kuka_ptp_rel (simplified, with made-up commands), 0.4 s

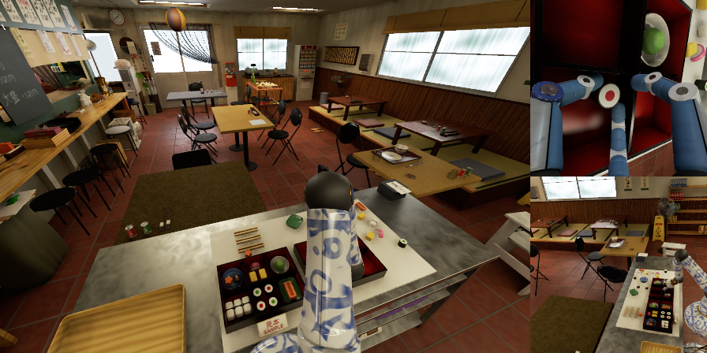R joints 20 42 -29 134 -20 -36 92, 389 -356 858, 45 -49 -75, -38 -86 33, 37, tips 0 -28 147, 21 12 145, -24 14 147. Torso joints 554. Base. Camera 24 122 1599, 79 -27 -55, -32 -95 0

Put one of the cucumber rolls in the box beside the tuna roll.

PTP_REL {A1 -0.04, A2 -1.32, A3 -0.15, A4 0.31, A5 -0.48, A6 0.89, A7 -0.06}
GRIP(42.0)
SET_index({index_x 1.6, index_y 1.2, index_z 0.6})
SET_middle({middle_x -0.3, middle_y 1.1, middle_z 0.0})
